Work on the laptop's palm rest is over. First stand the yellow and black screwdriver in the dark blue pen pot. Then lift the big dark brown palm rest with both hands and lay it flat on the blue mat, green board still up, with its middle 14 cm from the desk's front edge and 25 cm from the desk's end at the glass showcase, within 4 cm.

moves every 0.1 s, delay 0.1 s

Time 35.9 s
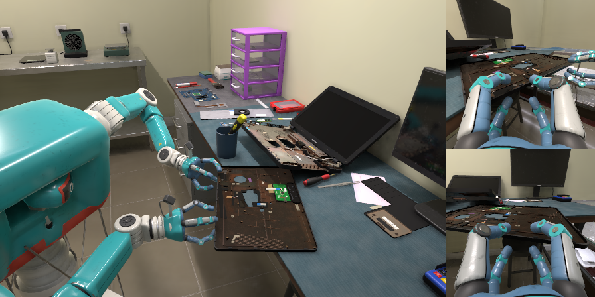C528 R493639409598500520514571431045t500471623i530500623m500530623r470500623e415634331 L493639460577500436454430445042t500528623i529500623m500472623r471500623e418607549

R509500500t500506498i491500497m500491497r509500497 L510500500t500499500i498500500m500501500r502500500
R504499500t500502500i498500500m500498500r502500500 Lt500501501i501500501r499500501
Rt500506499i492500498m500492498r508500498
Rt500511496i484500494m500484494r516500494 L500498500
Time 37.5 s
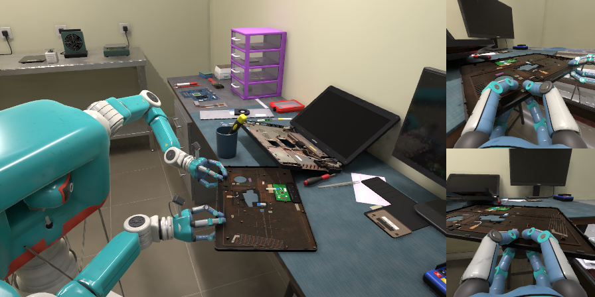C528 R498639409598501520514571431012t500487623i512500623m500513624r487500624e416633332 L498639459577500437455430445014t500514624i514500623m500486624r486500624e421608548

Rt500505500i499500499m500499499r501500499 Lt500492499i494500500m500501499r501500499
Rt500505500i500500499 Lt500497499i494500500
Rt500505496i489500494m500488494r512500494 Lt500488493i487500492m500516491r516500491
Rt500513491i476500486m500475485r525500485 Lt500480487i476500482m500528482r528500482
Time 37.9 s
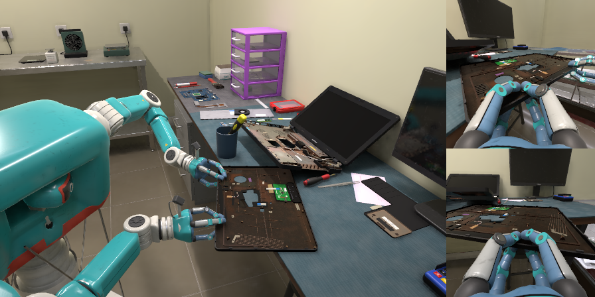C528 R498639408598501520514571431006t500492624i510500624m500512624r488500624e416633332 L498639459577500437455430445009t500510625i509500624m500487624r488500624e421608548

Rt500520484i467500475m500466474r534500474 Lt500475481i469500471m500536472r536500472
Rt500522483i469500474m500466472r534500472 Lt500478483m500533473
Ri471500476 Lt500482485i470500473
Li470500474
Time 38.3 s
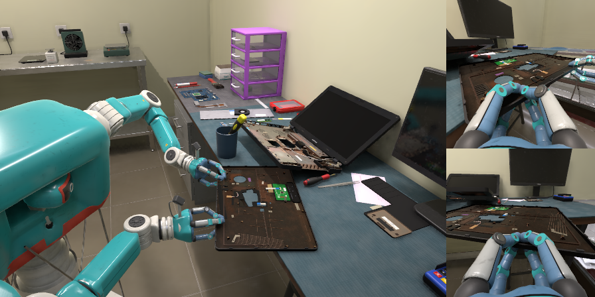C528 R498639409598501520514571431001t500494622i505500622m500508623r492500623e416633332 L498639459577500437455430445000t500504621i507500623m500491623r492500623e421608548

hold
Lt500486490i476500482m500526481r526500481
Lt500488491i478500484m500524483r524500483
Rm499467472 Lt500486490i476500482m500526481r526500481
Ri471500477m499467472 Lt500484488i473500479m500529478r529500478
R498498501m499467472 Lt500482486i471500476m500531475r531500475
Rm499467472 Lt500480485i470500474m500532473r533500473
Rm499467472
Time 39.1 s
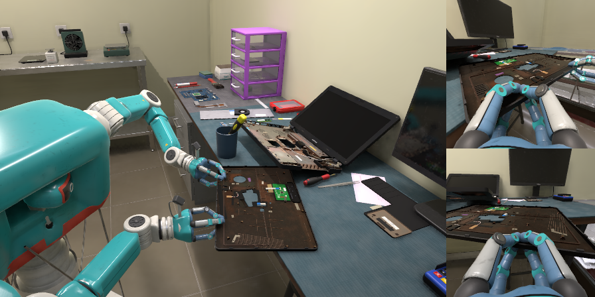C528 R498639408598501520513571431001t500494622i505500622m500508623r492500623e416633332 L498639459577500436455429445000t500505621i507500623m500491623r491500623e421608548

Rm499467472 Li470500475
Rm499467472
R499496499m499467472 L499497499
R499493497500499500500m499467472 L499494496501499500500
R501491492500499501500m499467472r533501472 L500492492500498501500
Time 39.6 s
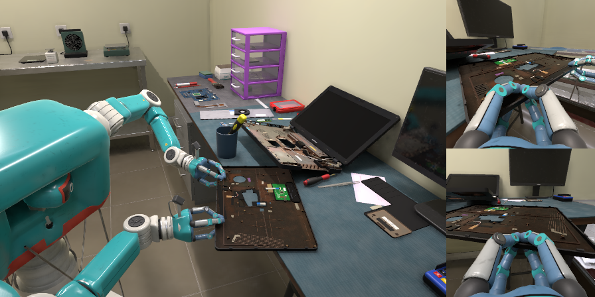C528 R498639408598501520514571431001t500494622i506500622m500508623r492500623e416633332 L498639459577501436455429445001t500505622i507500622m500491623r491500623e421607548

R502491487500498502500i472501478m499467472r533501472 L502491486
R504491481i472501478m499467472r533501472e501490479 L503491480501498500500
R507493475500498500500i472501478m498467472e499490476 L504493474501498500500
R509494470500497500500i472501478m498467472e496491473 L505494470500497499500
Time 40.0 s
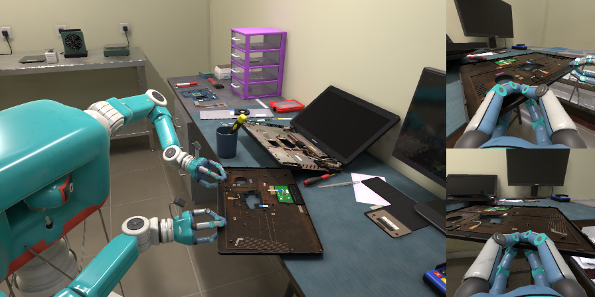C528 R500636401598502521513571431001t500494622i506500622m500508623r492500623e416630326 L499636452578502438458428444001t500505622i507500622m500491623r491500623e427607547

R510494467500497500500i472501478m498467472e494491471 L506494467500496499500t500480485i471500476r533500472
R511494465500496500500i472501478m498467471r533501471e493490471 L506494465501496499500
R513494464500495500500i472501478m498467471r533501471e492489471 L506493463501495499500
R514492464500495500500i472501478m498467471r533501471e492488473 L506492463500495499500
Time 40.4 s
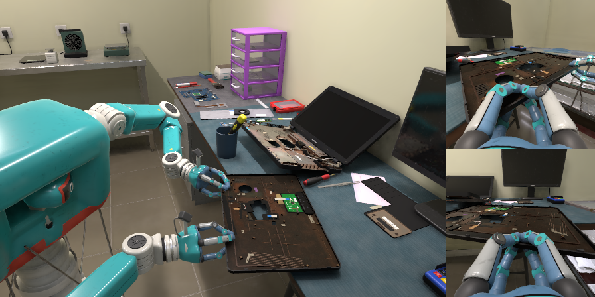C528 R505634386596503526517571431001t500494622i506500622m500508623r492500623e414626314 L502634437581502442461428442001t500505622i507500622m500491623r491500623e441617539

R516490465500494500500i472501478m498467471r533501471e493487477 L506490463500495499500
R517488469500494500500i472501478m498467471r533501471e495487482 L507488466501494499500
R519487473500494500500i472501479m498467471r533501471e498487488 L508486470501494499500
R520486477500494500500i472501479m498467471r533501471e500489492 L510486473501494499500
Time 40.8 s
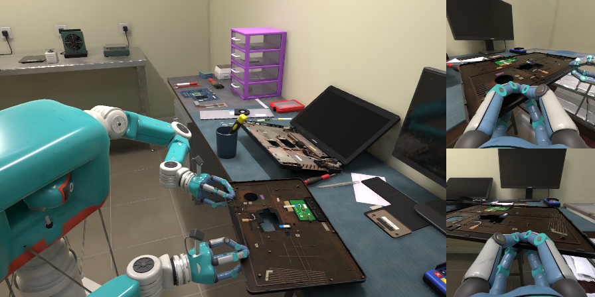C528 R512630371594503534522571433001t500494622i506500622m500508623r492500623e411620303 L505630422586502449466428439001t500505622i507500622m500491623r491500623e453632523

R521484478500493499500i472501479m498467471r533501471e503487496 L510485475500494499500i472500477m499533472r533500471
R522488481501493500500i473501479m498467471r533501471e504492501 L512488477500494499500
R523493483500495500500i473501479m498467471r533501471e505503509 L514493480500494499500
R522503488500496500500i473501479m497467471r533501471e505516517 L516503485500496499500
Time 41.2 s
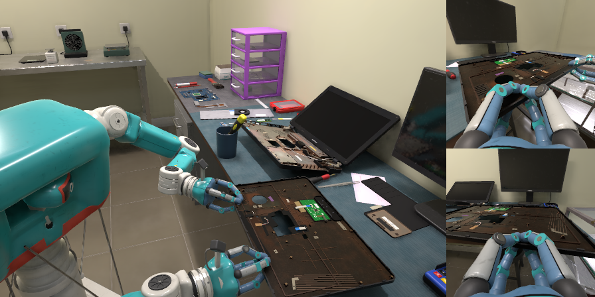C528 R522625361590502543529571436001t500494622i506500622m500508623r492500623e412615301 L510625411590502457471428437001t500505622i507500622m500491623r491500623e462640507

R519512494i473501479m497467471r533501471e504523525 L516512491500498499500
R512519498500499501500i473501479m497467471r533501471 L512518497500499500500
R505520501500499501500i473501480m497467471r533501471 L506519499500499501500
R502519501500500501500i473501480m497467471r533501471 L502518500
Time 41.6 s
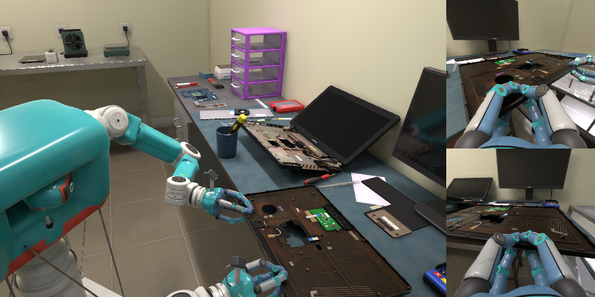C528 R530631358589503546530571436001t500494622i506500622m500508623r492500623e413623310 L516632408591503459474428436001t500505622i507500622m500491623r491500623e464643501

R500515502500500501500i473501480m497467471r533501471 L500515500500500500500
R499511502i473501480m497467471r533501471 L500511500
R499507502i473501480m497467471r533501471 L499506500
R499504502i473501480m497467471r533501471 L499504501
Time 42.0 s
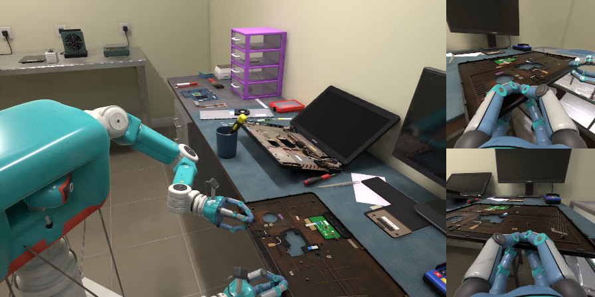C528 R530638358589504545529571436001t500494622i506500622m500508623r492500623e413629315 L517638408591503460474427436001t500505622i507500622m500491623r491500623e461645501

Ri473501480m497467471r533501471 Lt500482487i475500482m499530476r531500475
Ri473501480m497467470r533501470 L500499500t500486491i481500487m499525482r526500481
Ri473501480m497467470r533501470 Lt499484489i478500484m499528479r529500478
Ri474501480m497467470r533501470 Lt499482486i475501480m499530475r531500474
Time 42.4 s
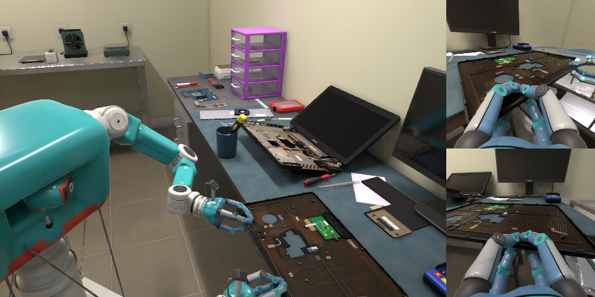C528 R530639358589504545529571436001t500494622i506500622m500508623r492500623e412631316 L516639408591503460474428436001t500506622i507500623m500491623r491500623e461646501

Rt500512493i486501492m498481488r519501488 Lt500490494i486500492m499517490r518500489
Rt500501500i499500500m500499500r501500500 Lt500499500i499500500m500501500r501500500
Rt500498500i501500500m500501500r499500500 Lt500502500i501500500m500499500r499500500
R499498501t500497500i503500500m500502500r497500500 Lt500503500i502500500m500497500r498500500
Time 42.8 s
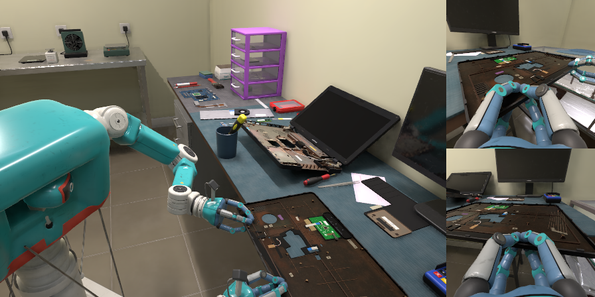C528 R530639358589504545529571436003t500493623i506500622m500509624r491500624e412631317 L516639408591503460474427436003t500507622i509500624m500490624r490500624e461646501

Rt500497499i504500500m500503499r497500499 Lt500504499i503500499m500497499r497500499
Rt500493500i509500500m500507499r492500499 Lt500509500i508500499m500492499r493500499
Rt500484500i516500500m500517498r483500498 Lt500518500i518500499m500482499r483500499
Rt500483501i518500501m500520499r478500499 Lt500523500i519500500m500483500r483500500
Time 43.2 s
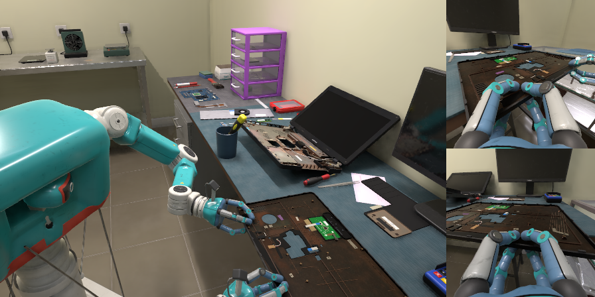C528 R530639359589504546529571437014t500487623i512500622m500514623r486500623e412630316 L517639408591503460474428436014t500513622i514500623m500485622r485500623e461646501

Rm500513500r486500500 Lt500516500i513500500m500488500r488500500
Rt500494500r494500501 Lt500506501i506500501m500495501
Rm500500501r500500501 Lt500499501
Rt500499500i502500500 Lt500497501
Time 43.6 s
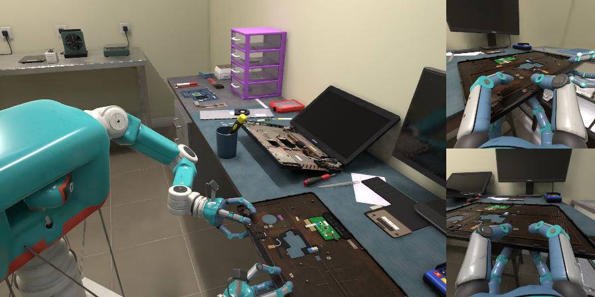C528 R530639359589504546529571436044t500472623i527500623m500529623r470500623e412630316 L517639408591503460474428436046t500531623i529500623m500471623r471500623e461646501

Rr501500500
Rr501500500
R497498500 L496498500500499500500
R493498499500500499500 L491498498501498499500
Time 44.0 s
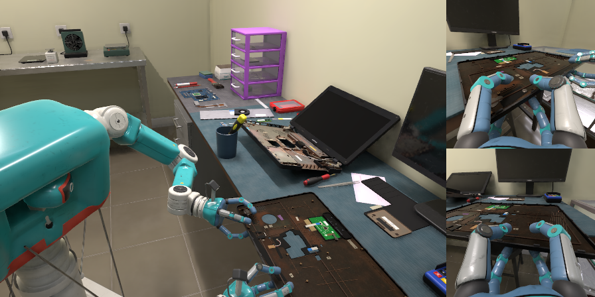C528 R530639358589504546529571436044t500472623i529500623m500528624r471500623e412630316 L517639408592503460475428436044t500529623i529500623m500471623r471500623e461646501

R489498497500500498500 L486498495501497499500
R485498496500500498500 L481498494500495498500
R484495495 L480495493501493499500
R485490496499501500500 L482492492502491501500
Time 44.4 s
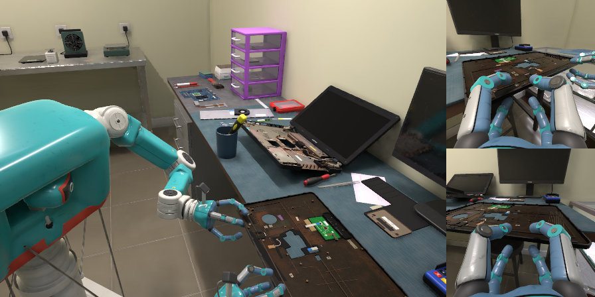C528 R525638357589503546531571436043t500472623i529500623m500528624r471500623e409632312 L510639406594502466477429434044t500529623i529500623m500471623r471500623e459650496

R491487499498501503500 L489488494502488504500
R498485502497501506500 L498485497502487507500
R505487502497501507500 L506486499502490508500
R511492502497501505500 L511492502501494505500
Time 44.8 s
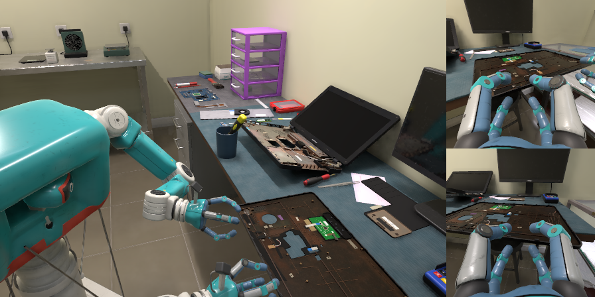C528 R522633357589509544525570434043t500472623i529500623m500528624r471500623e410619301 L507634404598510482494430429044t500528623i529500623m500471623r471500623e459654483

R515497503498501503500 L513497504500498502500
R516498505499500502500m500501500 L514498504500499502500e513488506
R516498506 L515498504e516485508
R516498505499500501500m500502500 L515498505500500501500
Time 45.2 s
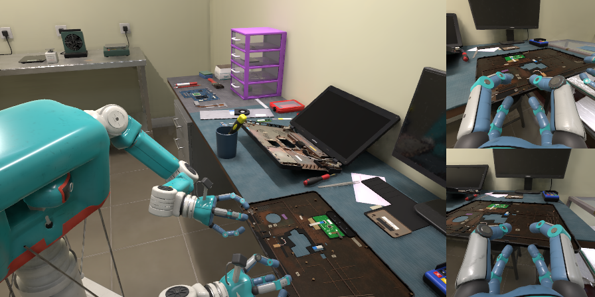C528 R528633358589514543522570432042t500472623i529500623m500527623r471500623e416611305 L512633405598514486500430428042t500528623i529500623m500473623r471500623e463652480

R515498505 L514499505500500502500
R516497505499500501500 L514498504e507492506
R514499504 L512499503500500501500m500497501e510488507
R510498504500500501500m500502501 L509499503e509488507
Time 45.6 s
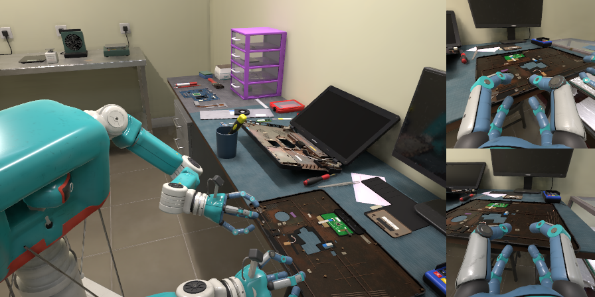C528 R535632360589516543521569431043t500472623i529500623m500528623r471500623e420611314 L519633407598516486502430428042t500528623i529500623m500473623r471500623e466648483

R505499502 L506498502e506492505
Le502497502
Lm500497501
R500499501 Lm500496501
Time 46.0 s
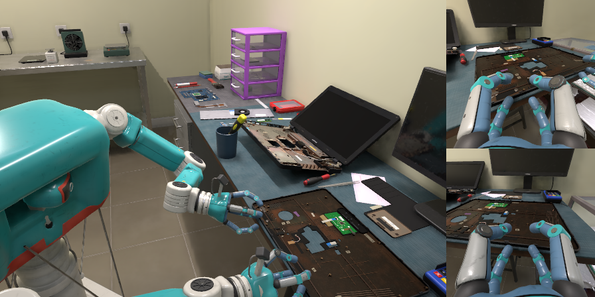C528 R538632360589517543520570431043t500472623i529500623m500528623r471500623e422612319 L521633407598517486502430428042t500529623i529500623m500473623r471500623e469644484

Rm500503501
R498495500499500501500 L498496501501501501500
R494490498498500503500 L494491501501503503500m500495501
R488483494498500505500m500501500 L488483500501505505500e512484505
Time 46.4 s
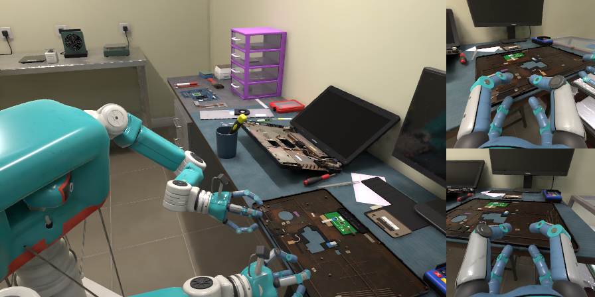C528 R538632360589519543519569430044t500472623i529500623m500529623r471500623e422610318 L521632408597519485503431428044t500529623i529500623m500471624r471500623e469644484

R482479491497500507500m500499500 L483477500501507507500m500501500e518476505
R480477488496500508500 L482475500502507509500e520471505
R480476488496500509500e494438490 L481474501502507510500e520467503
R483478489496500508500e493447497 L483476500502507508500e517469503
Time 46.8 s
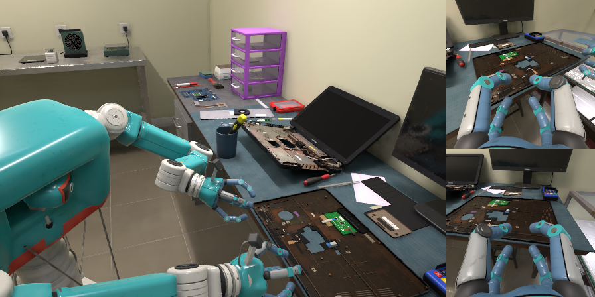C528 R530623356586530541512568427044t500472623i529500623m500529624r471500623e421589308 L514623407592530476503433426045t500529623i529500623m500470624r471500623e476635486

R488484492497500506500e494465499 L488483501501505506500e511478502
R493491495498500504500 L493490500500503504500e506487500
R496495499 L497495500
L499497500500500500500
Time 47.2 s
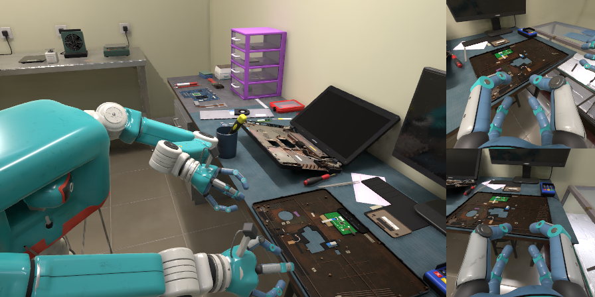C528 R526618353584538540507565424044t500472623i529500623m500529624r471500623e418572307 L509618407588538471503434425044t500529623i529500623m500471624r471500623e481624487

hold
hold
hold
hold
